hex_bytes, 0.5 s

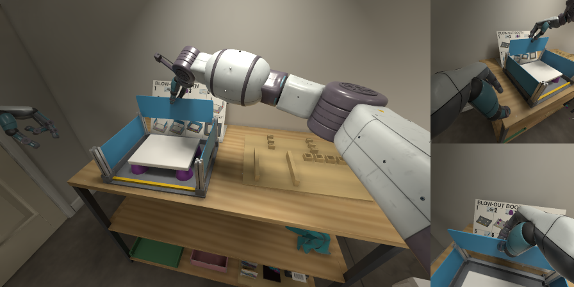R -188 288 735, -50 85 15, 21 -5 98, 0, tips 21 48 153, 30 67 154, 6 68 154. L -617 344 504, 53 82 -20, -35 0 -94, 25, tips 22 -26 154, 22 -90 155, 9 -54 93. Base. Head -9 36. Camera 533, 0 59 81, 100 0 0

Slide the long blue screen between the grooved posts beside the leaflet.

6707E8A7D800800800FFF800800800800800800800800800800800800800800800C93800800800800800800800800800800800800800800
